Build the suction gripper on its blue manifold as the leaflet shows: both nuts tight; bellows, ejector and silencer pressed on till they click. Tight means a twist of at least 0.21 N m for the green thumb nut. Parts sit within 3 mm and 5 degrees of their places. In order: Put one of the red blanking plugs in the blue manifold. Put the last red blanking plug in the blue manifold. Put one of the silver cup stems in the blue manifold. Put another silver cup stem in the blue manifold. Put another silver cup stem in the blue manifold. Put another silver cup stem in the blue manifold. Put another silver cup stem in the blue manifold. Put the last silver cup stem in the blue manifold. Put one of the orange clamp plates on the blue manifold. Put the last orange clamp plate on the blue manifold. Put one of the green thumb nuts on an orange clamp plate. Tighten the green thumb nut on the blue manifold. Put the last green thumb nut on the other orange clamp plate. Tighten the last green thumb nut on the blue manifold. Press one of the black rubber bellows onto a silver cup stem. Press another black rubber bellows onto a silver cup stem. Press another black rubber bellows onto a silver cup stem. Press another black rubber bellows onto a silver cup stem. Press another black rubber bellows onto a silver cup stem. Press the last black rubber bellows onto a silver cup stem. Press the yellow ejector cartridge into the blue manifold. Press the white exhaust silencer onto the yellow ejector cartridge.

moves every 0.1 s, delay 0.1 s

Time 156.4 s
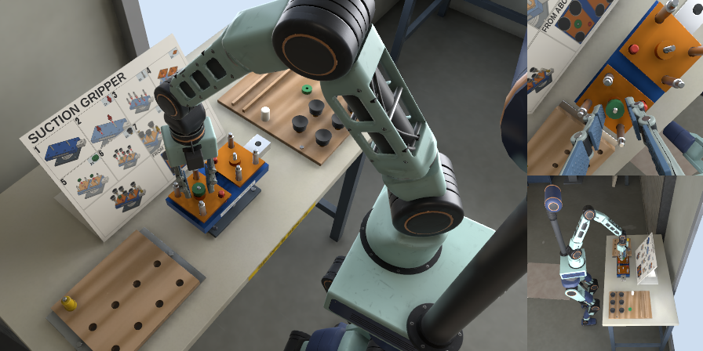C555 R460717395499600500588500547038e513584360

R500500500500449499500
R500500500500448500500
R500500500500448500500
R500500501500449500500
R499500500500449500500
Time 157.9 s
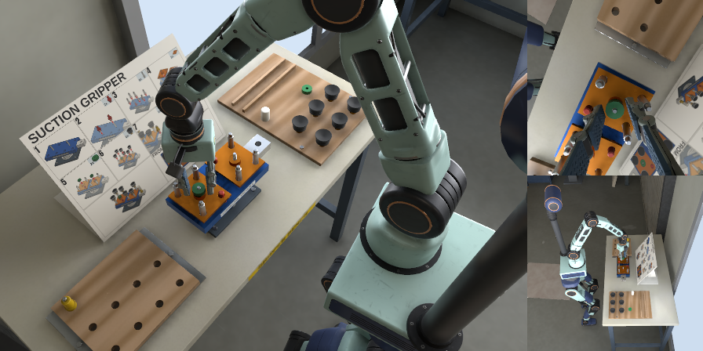C555 R460716395500600500403500475038e521584380

R500500500500470500500
hold
hold
hold
R500500500500504500462
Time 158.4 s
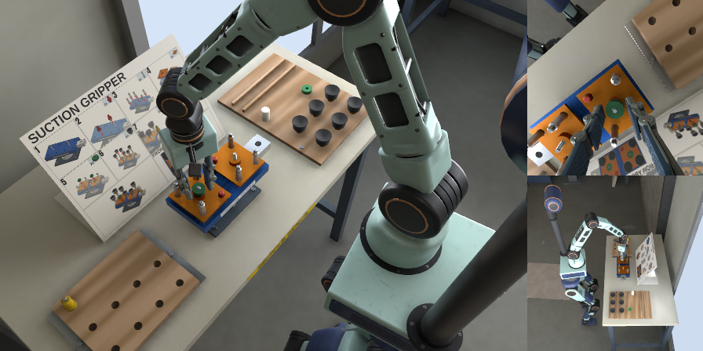C555 R460716395500600500413500451038e522584382

R500500500500511500500
R500500500500527500500
R500500500500542500500
R500500500500550500500
R500500500500551500500
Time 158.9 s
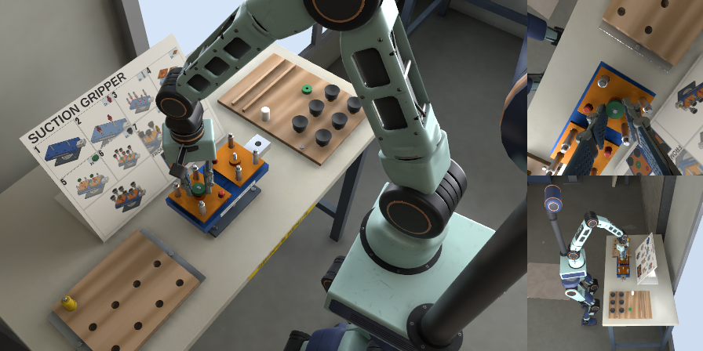C555 R460717395500600500400500496027e521583379

R500500500500552500500
R500500500500552500500e494499485
R500500500500551500500
R500500500500551500500
R500500500500551500500
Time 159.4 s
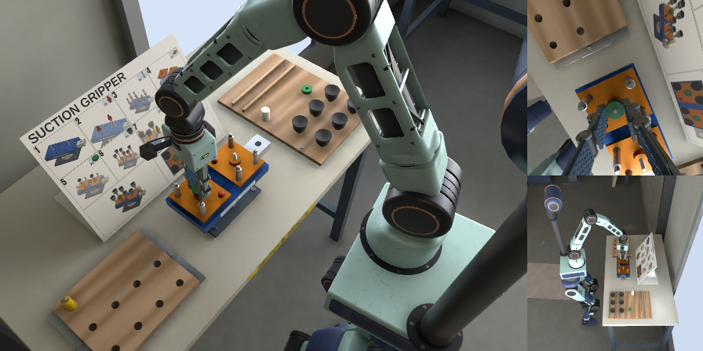C555 R460717395500600500449500586027e518583371

R500500500500551500500
R500500500500551500500
R500500500500551500500
R500500500500551500500
R500500500499551500500
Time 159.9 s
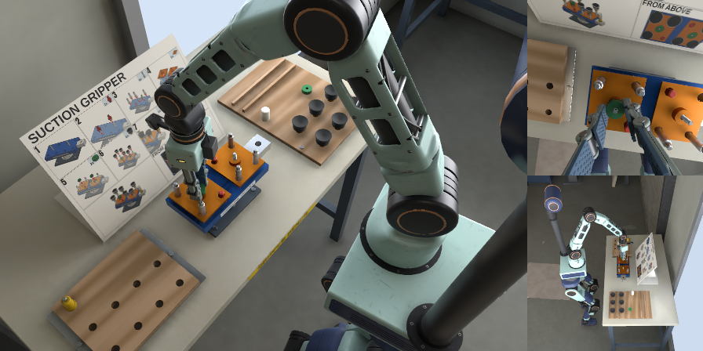C555 R460717395500600500542500591027e515583365

R500500500499551500500
R500500500500551500500e493502485
R500500500500552500500
R500500500500552500500
R500500500500551500500
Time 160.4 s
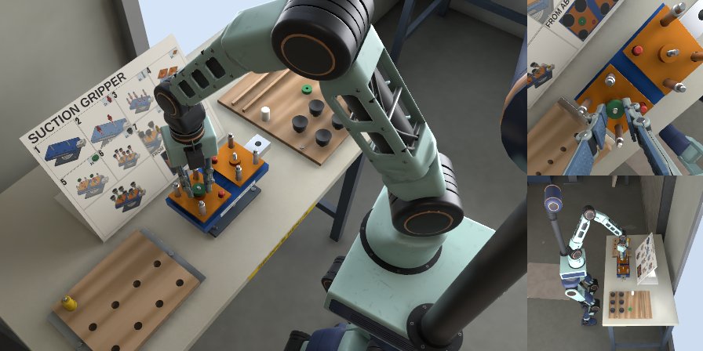C555 R460717395500600500599500516027e512585358

R500500500500551500500
R500500500500551499500
R500500500500548499500
R500500500500537499500
R500500500500498500500
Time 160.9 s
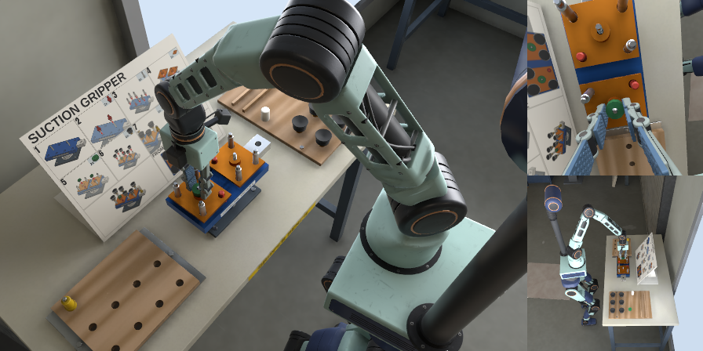C555 R460717395500600500579500439027e509586352

hold
hold
hold
hold
R500500501500504500500
R500500501500509500500
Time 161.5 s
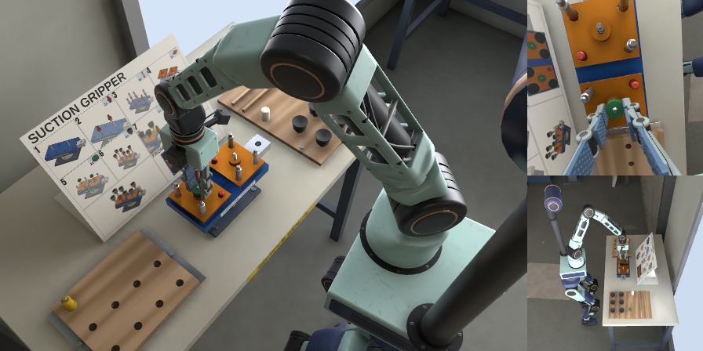C555 R460717395500600500583500444027e509586352

R500500501500512500500
R501500501500512500500
R501500501500510500500
R501500501500507500500
R501500501500506500500
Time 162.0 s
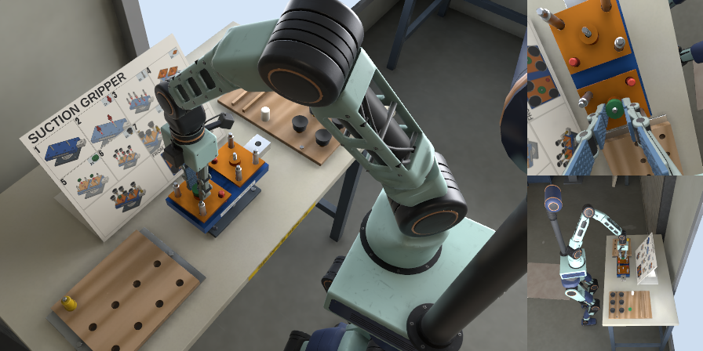C555 R460717395499600500573501432027e509586351

R500500500500499500500
hold
hold
hold
hold
R500500500500499500514
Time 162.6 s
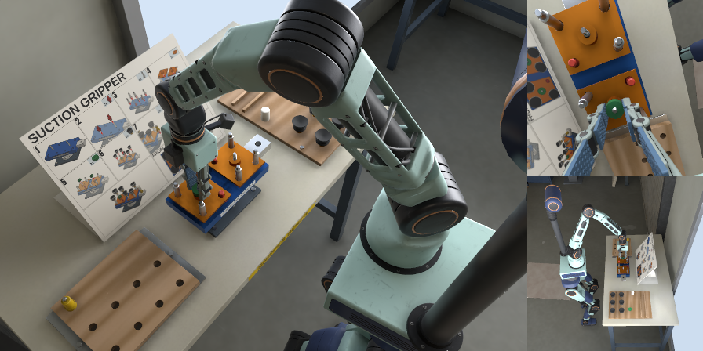C555 R460717395499600500573501432027e509586351

R500500500500499500511
hold
R500500500
R500500500500492500500
R500500500500472500500
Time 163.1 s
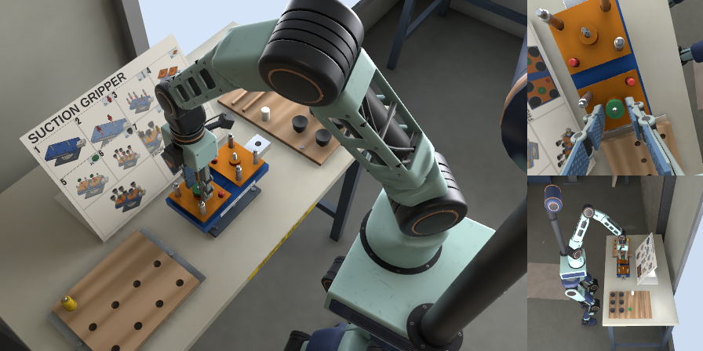C555 R460717395499600500577501436038e509586351

R500500500500455500500
R500499500500449500500
R500499500500448501500
R500500500500448501500
R500500500500449500500
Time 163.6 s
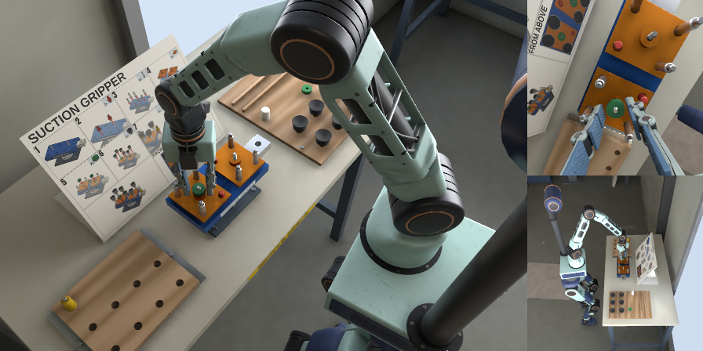C555 R460717395499600500597501522038e513584359

R500500500500449500500
R500500500500448500500
R500500500500448500500
R500499500500449500500
R500499500500448500500
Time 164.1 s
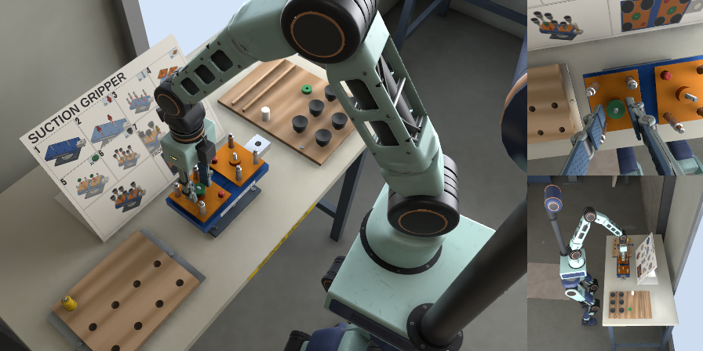C555 R460717395500600499536501593038e515583366

R500496500500456500500
R500487500500476500500
R500475501
R501462501
R506461508500500500500
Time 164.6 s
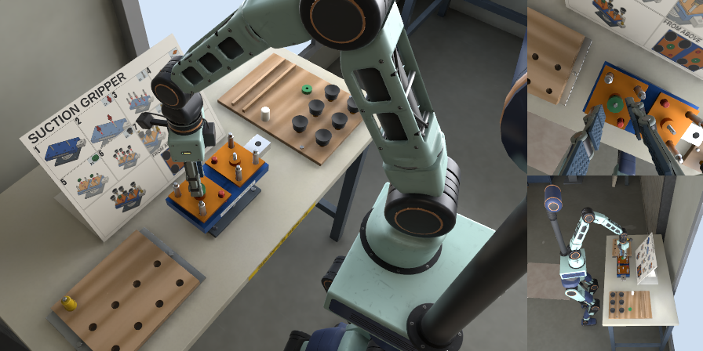C555 R460706395500600499496501600038e523579367

R516475524500496500500
R525491538500492500500
R529502544500491500500
R529506543500490500500
R529509543500489499500
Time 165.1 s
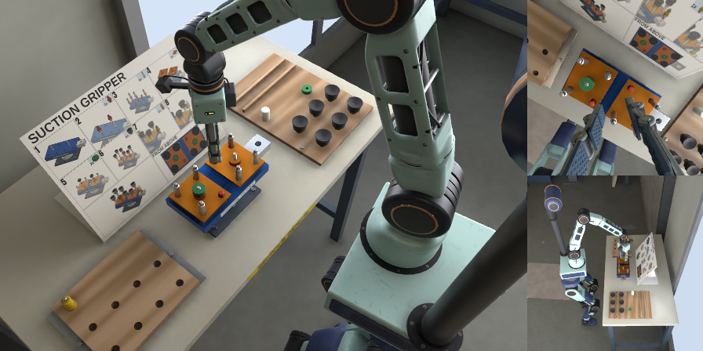C555 R473700414500600499482501598038e530577372

R528510542500490499500
R527511542501490500500
R527511542501489500500
R528512543501489500500
R528513542501490500500e498509522
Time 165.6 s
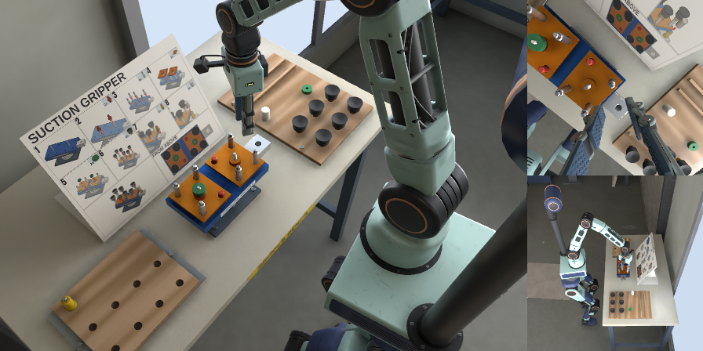C555 R488706437500600499463501593038e530581384

R528513541501490500500
R527514541501489500500
R527514542501489500500
R527515541501490500500
R528516541501490500500
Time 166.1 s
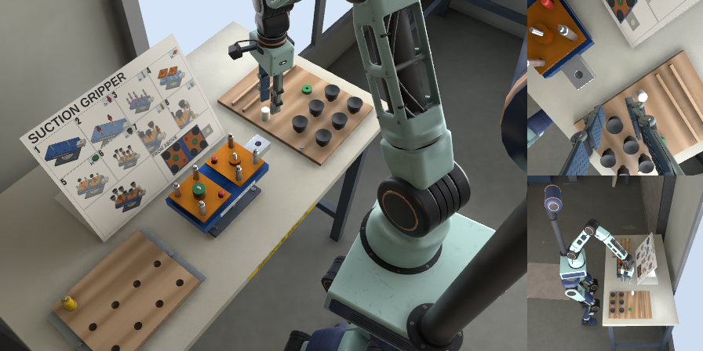C555 R501713458500600499446501584038e531586395

R528516542501490500500
R527517542501489500500
R526518540501489500500
R526519540501490500500
R526521540501490500500
